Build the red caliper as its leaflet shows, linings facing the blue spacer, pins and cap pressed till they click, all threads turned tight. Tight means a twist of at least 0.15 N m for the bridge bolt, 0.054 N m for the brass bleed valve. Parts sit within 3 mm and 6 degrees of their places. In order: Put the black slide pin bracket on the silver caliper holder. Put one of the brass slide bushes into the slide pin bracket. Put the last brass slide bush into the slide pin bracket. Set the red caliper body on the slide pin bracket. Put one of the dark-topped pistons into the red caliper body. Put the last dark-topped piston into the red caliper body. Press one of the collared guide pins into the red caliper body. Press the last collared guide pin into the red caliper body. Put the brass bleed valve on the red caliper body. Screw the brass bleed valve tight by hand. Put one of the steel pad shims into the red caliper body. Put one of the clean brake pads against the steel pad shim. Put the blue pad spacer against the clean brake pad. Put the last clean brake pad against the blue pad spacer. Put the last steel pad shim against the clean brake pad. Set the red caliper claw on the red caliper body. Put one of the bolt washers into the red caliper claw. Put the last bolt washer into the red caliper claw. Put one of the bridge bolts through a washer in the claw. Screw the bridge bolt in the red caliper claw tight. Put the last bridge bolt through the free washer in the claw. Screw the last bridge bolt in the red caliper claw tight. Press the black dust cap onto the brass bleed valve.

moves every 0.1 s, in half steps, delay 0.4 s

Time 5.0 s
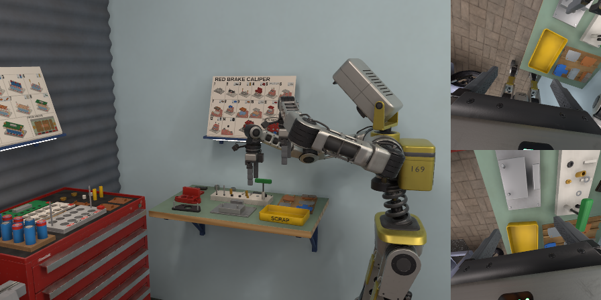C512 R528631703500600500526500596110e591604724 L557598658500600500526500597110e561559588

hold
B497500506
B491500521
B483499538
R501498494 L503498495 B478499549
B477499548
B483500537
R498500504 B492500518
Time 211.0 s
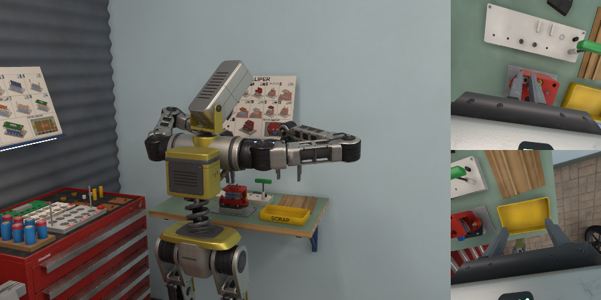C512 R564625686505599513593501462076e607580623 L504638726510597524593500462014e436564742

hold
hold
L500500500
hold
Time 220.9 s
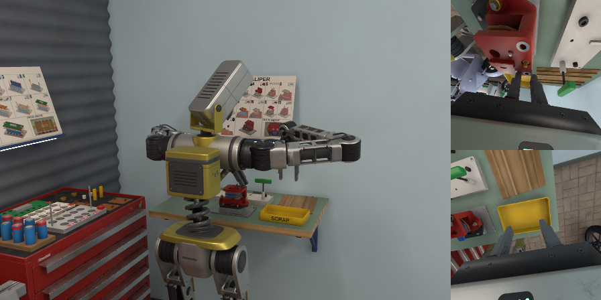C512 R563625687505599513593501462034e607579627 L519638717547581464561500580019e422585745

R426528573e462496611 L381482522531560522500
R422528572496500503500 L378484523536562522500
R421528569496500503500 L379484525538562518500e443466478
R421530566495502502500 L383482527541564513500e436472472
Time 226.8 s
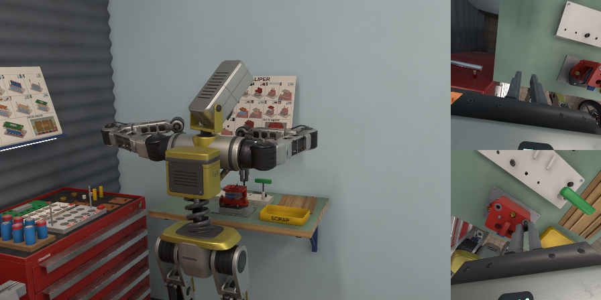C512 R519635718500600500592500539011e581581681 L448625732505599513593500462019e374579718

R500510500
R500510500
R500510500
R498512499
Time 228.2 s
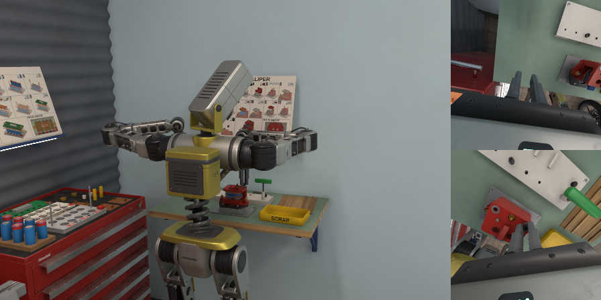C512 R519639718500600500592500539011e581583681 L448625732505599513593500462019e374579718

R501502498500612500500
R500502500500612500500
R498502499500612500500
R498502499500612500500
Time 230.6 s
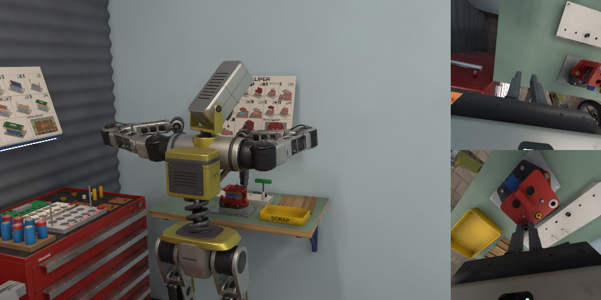C512 R519639718499600500454500589011e581580681 L448625732505599513593500462019e374580718

hold
hold
hold
R502502501500500500510
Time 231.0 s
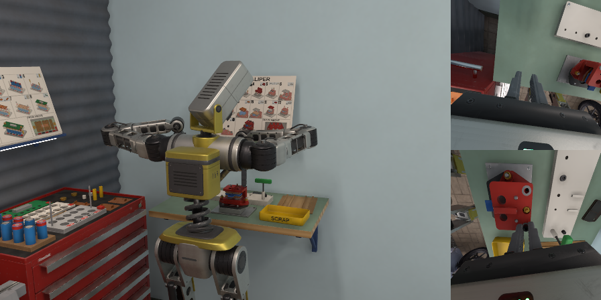C512 R519639718500600500522500598011e581579681 L448625732505599513593500462019e374580718

R502502501500500500505
hold
hold
R498498499501474498500
R500498500501428498500e496494503
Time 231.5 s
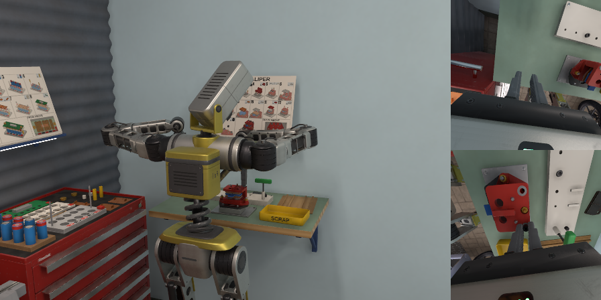C512 R519639718500600500524500597021e581579681 L448625732505599513593500462019e374580718

R500498500500394500500
R500498500500384500500
R500498500500382500500
R500498500500382500500
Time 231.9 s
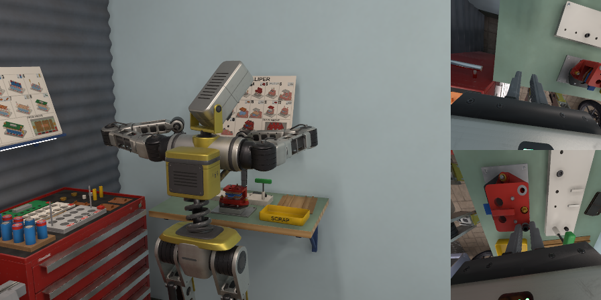C512 R519639718500600500517500598016e581579681 L448625732505599513593500462019e374580718

R500500500500384500500
R500500500500384500500
R500500500500382500500
R500500500500382500500
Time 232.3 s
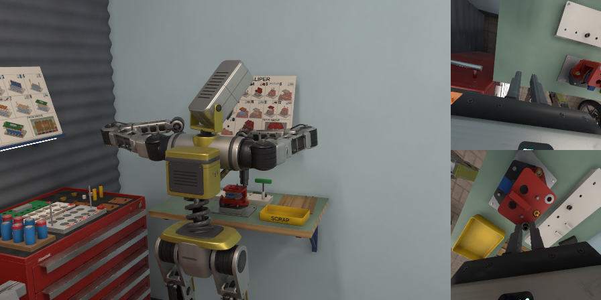C512 R519639718500600500432500573016e581580681 L448625732505599512593500462019e374579718

R500500500500382500500
R500500500500382500500e500498500
R500500500500382500500
R500500500500382500500
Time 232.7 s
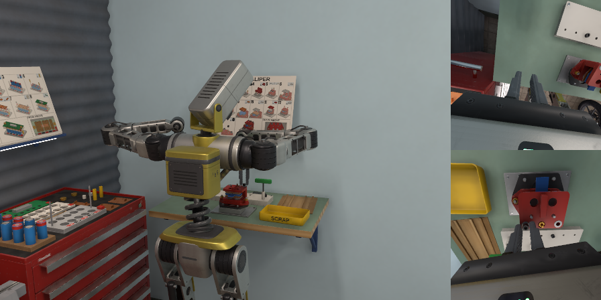C512 R519639718500600500400500497016e581581681 L448625732505599513593500462019e374579718

R500500500500384500500
R500500500500384500500
R500500500500382500500
R500500500500382500500
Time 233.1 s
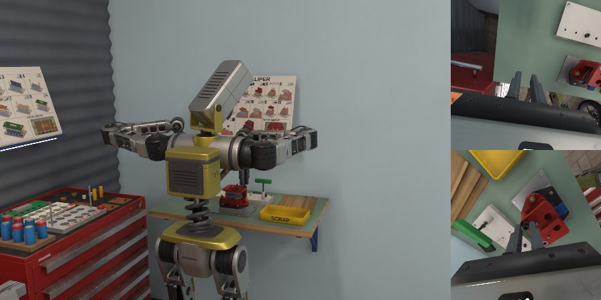C512 R519639718500600500438500422016e581581682 L448625732505599513593500462019e374579718

R500500500499382502500
R500500500499382502500
R500500500500384500500e500498500
R500502500500384500500
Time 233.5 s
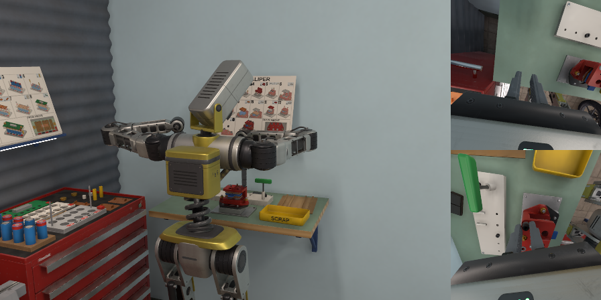C512 R519639718500600500518500402016e581582682 L448625732505599513593500462019e374579718

R500502500500382500500
R500502500500382500500
R500500500500404500500
R500500500500442500500
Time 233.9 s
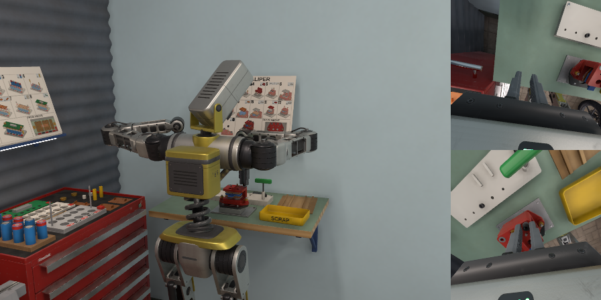C512 R519639718500600500586500449016e581583682 L448625732505599513593500462019e374579718

R500500500500474500484
hold
hold
hold
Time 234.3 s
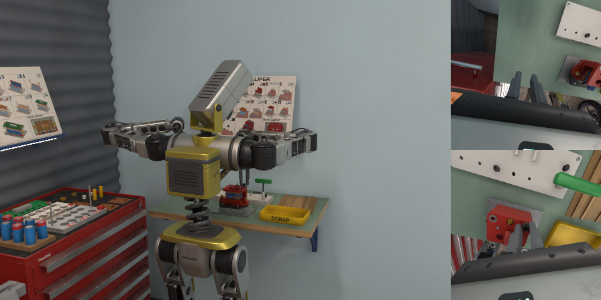C512 R519639718500600500599500517016e581584682 L448625732505599513593500462019e374579718

R500500500500526500500
R500500500500572500500
R500500500500606500500
R500500500500618500500e500494500
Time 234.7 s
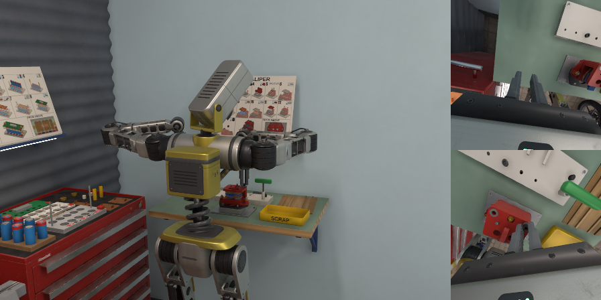C512 R519639718500600500596500528011e581584682 L448625732505599513593500462019e374579718

R500500500500620500500
R500502500500618500500
R500500500500618500500
R500500500500620500500e497494501
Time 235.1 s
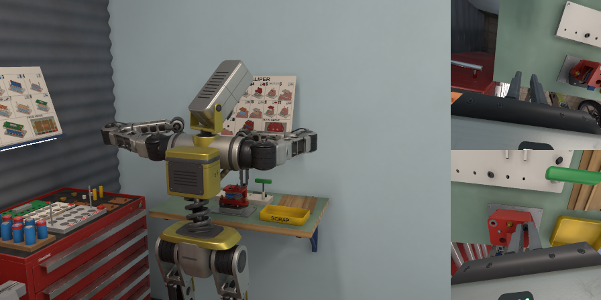C512 R519639718500600500596500473011e581583682 L448625732505599513593500462019e374579718

R500500500500620500500
R500500500500618500500
R499500502500618500500
R499500502500620500500
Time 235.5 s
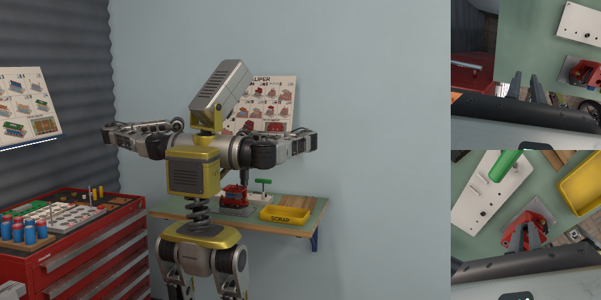C512 R519639718500600500551500414011e581583681 L448625732505599513593500462019e374579718

R499500502500620500500
R499500502500620500500
R499500502500618500500e500492500
R499500502500618500500
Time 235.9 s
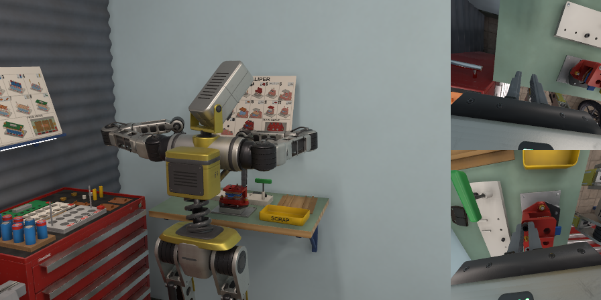C512 R519639718500600500467500405011e581582681 L448625732505599513593500462019e374580718

R499500502500620500500
R499500502500620500500
R500500500500618500500
R500500500500618500500
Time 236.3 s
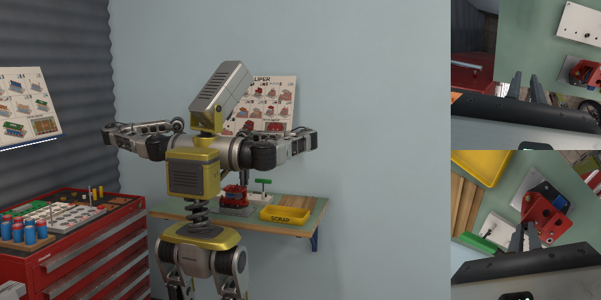C512 R519639718500600500406500465011e581581681 L448625732505599513593500462019e374579718

R502500501500620500500e501488498
R502502501500620500500
R502500501500620500500
R502500501500618500500
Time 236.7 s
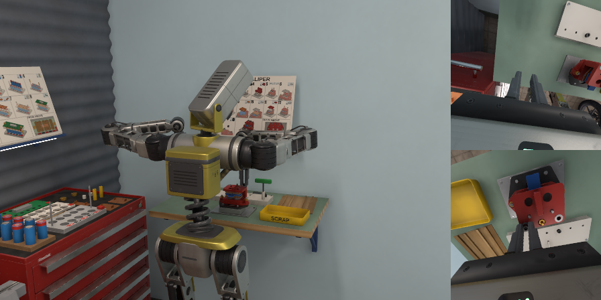C512 R519639718500600500418500558011e581581681 L448625732505599512593500462019e374579718

R500500500500592500500
R500500500500548500500
hold
hold
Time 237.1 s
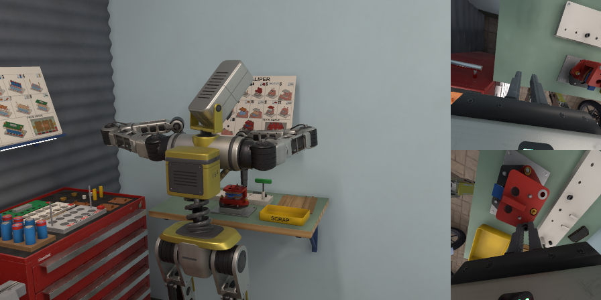C512 R519639718500600500492500600011e581579681 L448625732505599513593500462019e374579718

hold
R500500500500500500510
R500500500500500500505
hold
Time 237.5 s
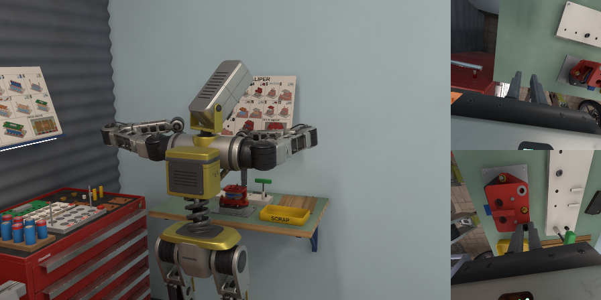C512 R519639718500600500524500597011e581579681 L448625732505599513593500462019e374579718

hold
R500500500500474500500
R500498500500428500500
R500498500500394500500
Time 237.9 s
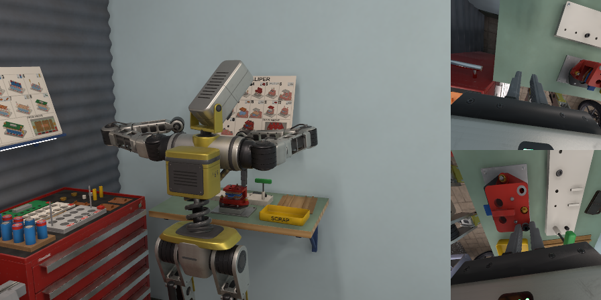C512 R519639718500600500524500597016e581579681 L448625732505599513593500462019e374579718

R500498500500384500500
R500498500501382498500
R502498501501382498500
R500500500500382500500
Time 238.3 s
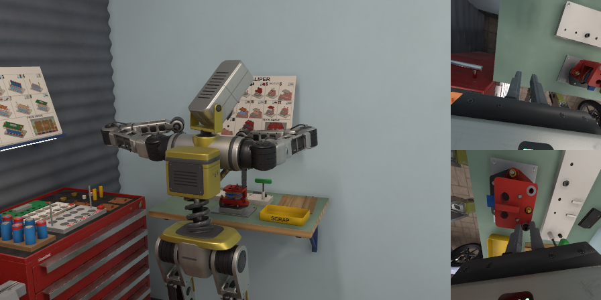C512 R519639718500600500490500600016e581579681 L448625732505599513593500462019e374579718

R500500500500384500500
R500500500500384500500
R500500500500382500500e504498497
R500500500500382500500
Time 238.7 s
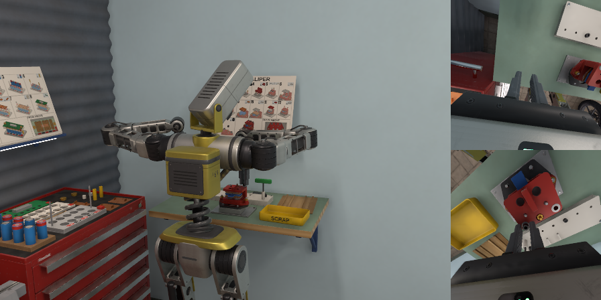C512 R519639718500600500412500548016e581581681 L448625732505599513593500462019e374579718

R500500500500382500500
R500500500500382500500
R500500500500382500500
R500500500500384500500
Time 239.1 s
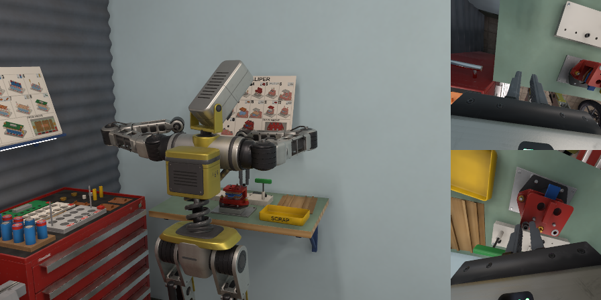C512 R519639718500600500403500475016e581581681 L448625732505599513593500462019e374579718

R500500500500384500500
R500500500500382500500
R500500500500382500500
R500500500500382500500
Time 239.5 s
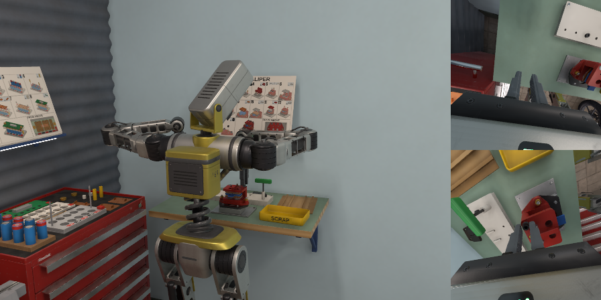C512 R519639718500600500456500410016e581582681 L448625732505599513593500462019e374579718

R500500500500382500500e500498500
R500502500500382500500
R500502500500384500500
R500502500500384500500
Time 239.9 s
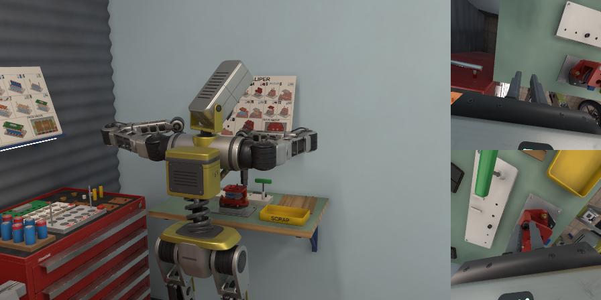C512 R519639718500600500549500413016e581583682 L448625732505599513593500462019e374579718

R500500500500382500500
R500500500500404500500
R500500500500442500500
R500502500500474500484
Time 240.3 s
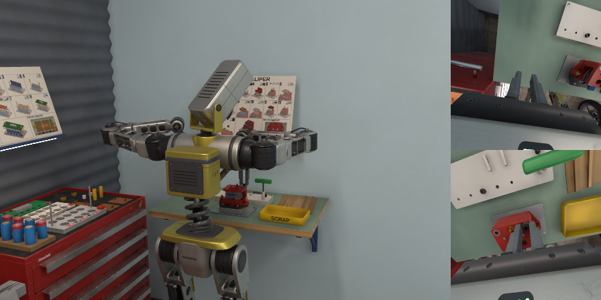C512 R519639718500600500595500469016e581583681 L448625732505599513593500462019e374579718

hold
R500500500
hold
R500500500498526499500
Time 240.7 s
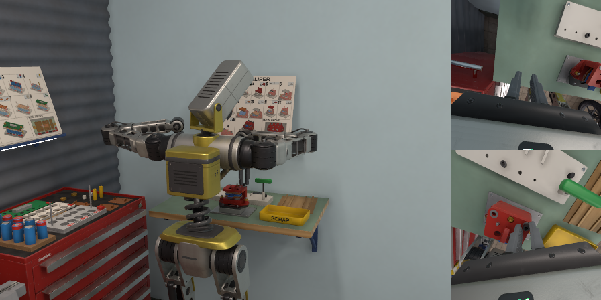C512 R519639718500600500596500528012e581584681 L448625732505599513593500462019e374579718

R500500500498572499500
R500500500500606500500
R500500500501618498500e504492497
R500500500500620500500
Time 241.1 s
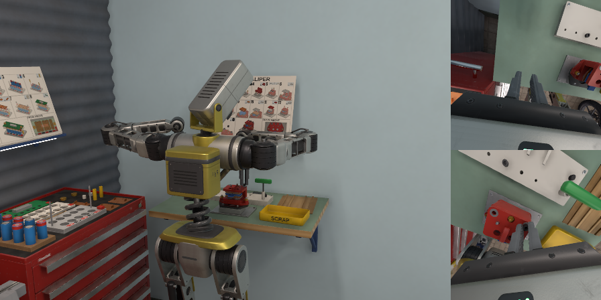C512 R519639718500600500598500522011e581584682 L448625732505599513593500462019e374579718

R500500500500620500500
R500500500500618500500
R500500500500618500500
R500500500500620500500
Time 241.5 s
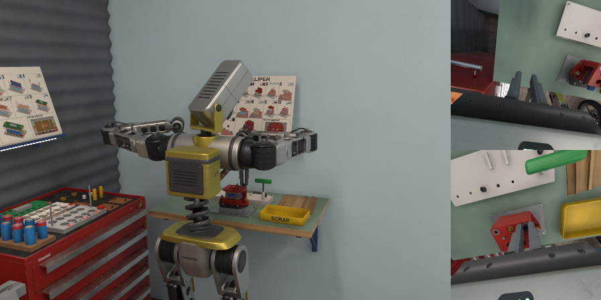C512 R519639718500600500583500444011e581583681 L448625732505599513593500462019e374579718

R500500500500620500500
R500500500500618500500e500494500
R500500500500618500500
R500500500500620500500
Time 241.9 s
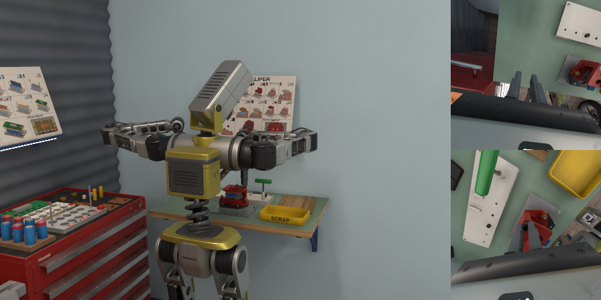C512 R519639718500600500510500400011e581583681 L448625732505599513593500462019e374579718

R500500500500620500500
R500500500500618500500e497492501
R500500500500618500500
R500500500500620500500
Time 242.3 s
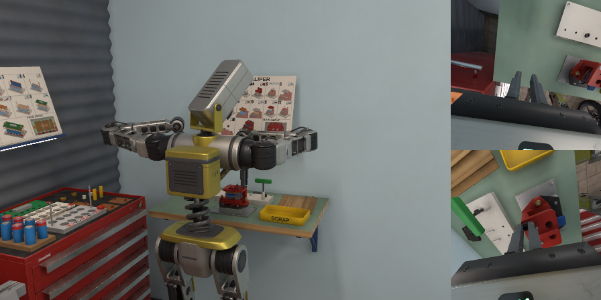C512 R519639718500600500439500421011e581582681 L448625732505599513593500462019e374579718

R500500500500620500500
R500500500500618500500
R500500500500618500500
R502500501500620500500
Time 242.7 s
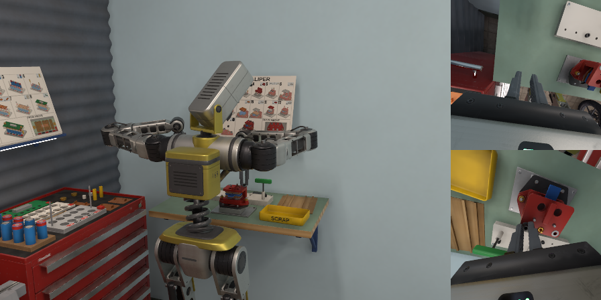C512 R519639718500600500400500496011e581581681 L448625733505599513593500462019e374580718

R502500501500620500500
R502500501500620500500
R502500501500618500500e500492500
R500500500500592500500
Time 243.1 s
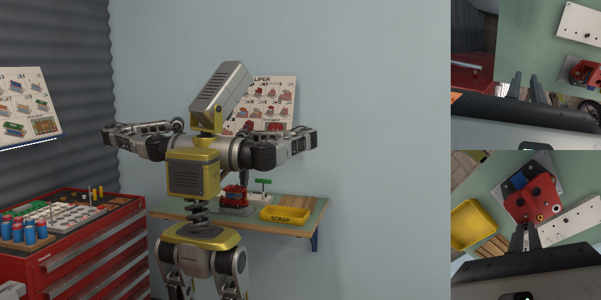C512 R519639718500600500433500574011e581581681 L448625733505599513593500462019e374580718

R500500500500548500500
hold
hold
hold
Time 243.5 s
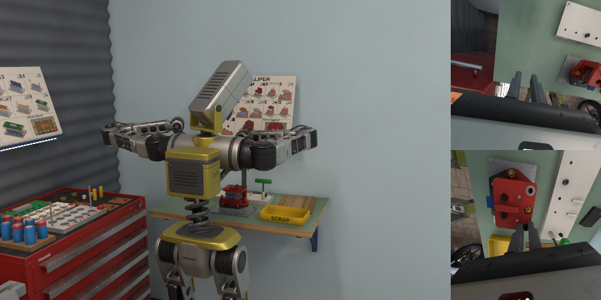C512 R519639718500600500518500598011e581580681 L448625732505599513593500462019e374579718

R500500500500498500510
R500500500500500500505
R500500500500500500500
hold
R500500500500474500500
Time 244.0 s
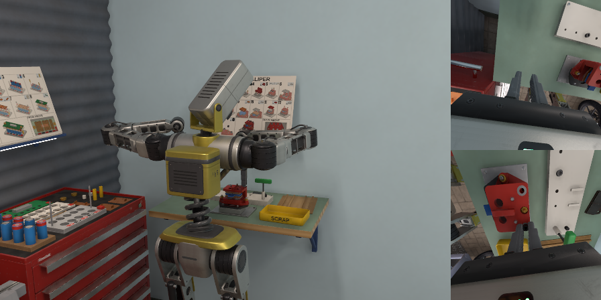C512 R519639718500600500524500597011e581580682 L448625732505599513593500462019e374579718

R500498500500428500500
R500498500500396500500
R500498500500384500500
R500498500500382500500
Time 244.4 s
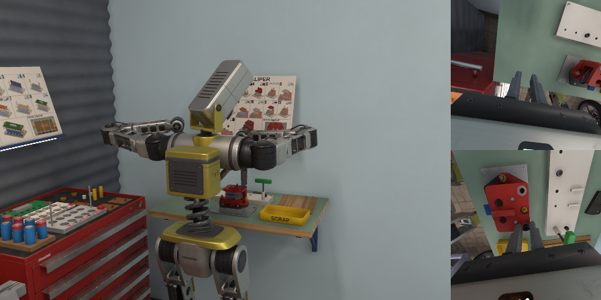C512 R519639718500600500524500597016e581580682 L448625732505599513593500462019e374579718

R500498500500382500500
R500500500500382500500
R500500500500382500500
R500500500500384500500e504496497
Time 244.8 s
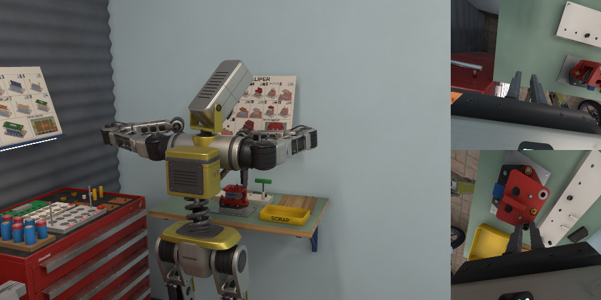C512 R519639718500600500450500586016e581581682 L448625732505599513593500462019e374579718

R500500500502384501500
R500500500500382500500
R500500500500382500500
R500500500500382500500
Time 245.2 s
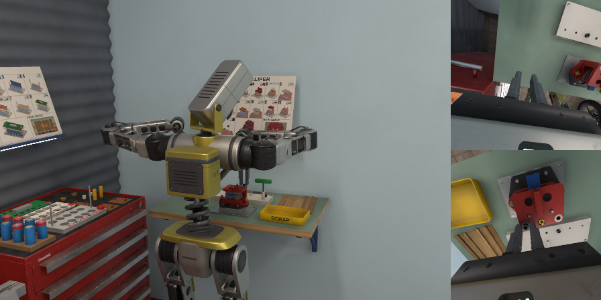C512 R519639718500600500404500528016e581582682 L448625732505599513593500462019e374579718

R500500500500382500500
R500500500500382500500
R500500500500384500500
R500500500500384500500
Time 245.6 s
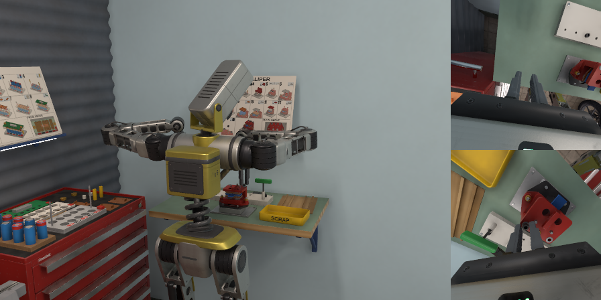C512 R519639718500600500422500437016e581582681 L448625732505599513593500462019e374579718

R500500500500382500500
R500500500500382500500
R500500500500382500500
R500500500500382500500
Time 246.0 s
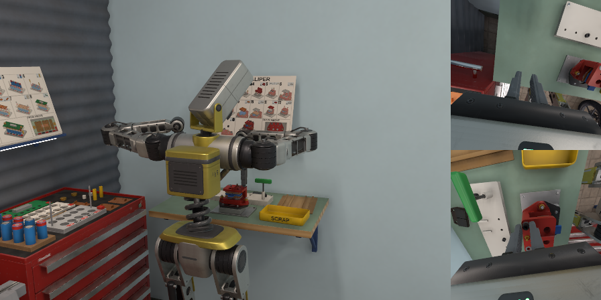C512 R519639718500600500486500401016e581583682 L448625732505599513593500462019e374579718

R500502500500382500500
R500502500500384500500e500498500
R502502501500384500500
R502500501500404500500
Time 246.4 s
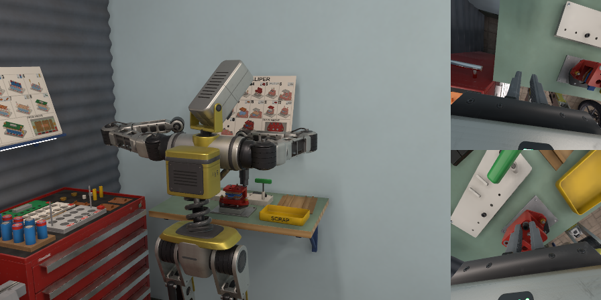C512 R519639718500600500574500433016e581584682 L448625732505599513593500462019e374579718

R500502500500442500500
R500500500500474500484
hold
hold
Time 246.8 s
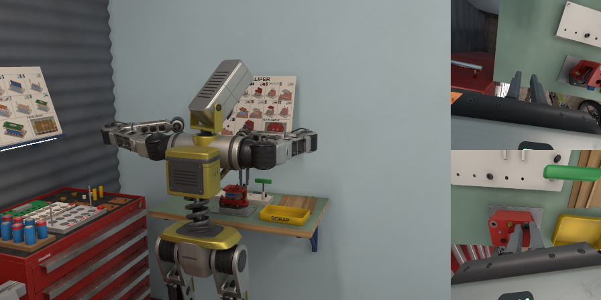C512 R519639718500600500599500510016e581584681 L448625732505599513593500462019e374579718

hold
R500500500500526500500
R500500500500572500500
R500500500498606499500
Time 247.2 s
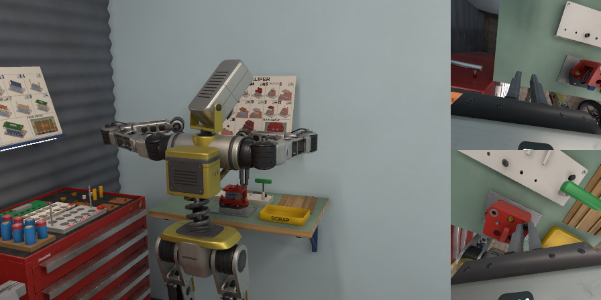C512 R519639718500600500596500528011e581584681 L448625732505599513593500462019e374579718

R500500500498618499500
R500500500500620500500e497492501
R500500500500620500500
R500500500500618500500
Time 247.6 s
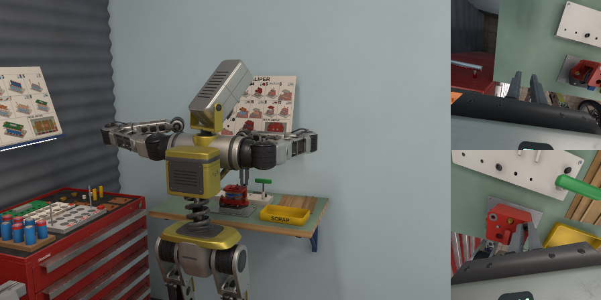C512 R519639718500600500600500495011e581584681 L448625732505599513593500462019e374579718

R498500499500618500500
R498500499500620500500
R498500499500620500500
R500500500500618500500
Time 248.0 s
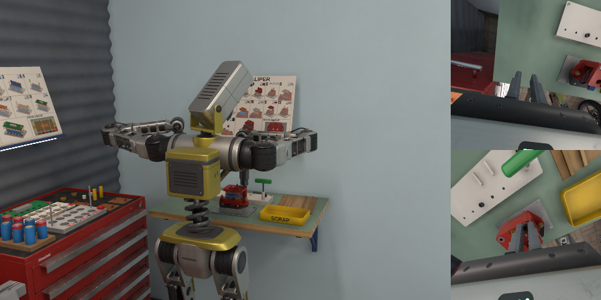C512 R519639718500600500568500427011e581583681 L448625732505599513593500462019e374580718

R500500500500618500500
R500500500500620500500
R499500502500620500500
R499500502500618500500
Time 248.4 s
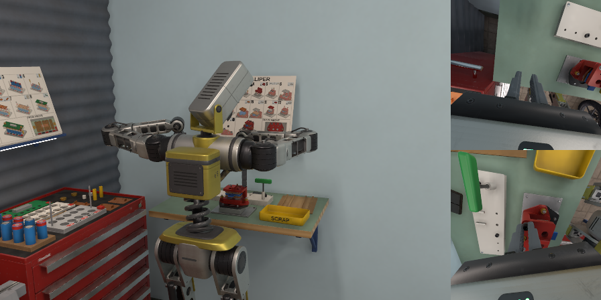C512 R519639718500600500477500403011e581583681 L448625733505599513593500462019e374580718

R499500502500618500500e500488500
R499500502500620500500
R500500500500620500500
R500500500500618500500
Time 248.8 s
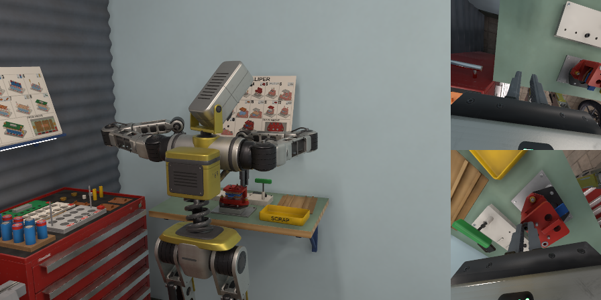C512 R519639718500600500411500455011e581583681 L448625732505599513593500462019e374580718

R500500500500618500500
R500500500500620500500
R500500500500620500500
R500500500500618500500
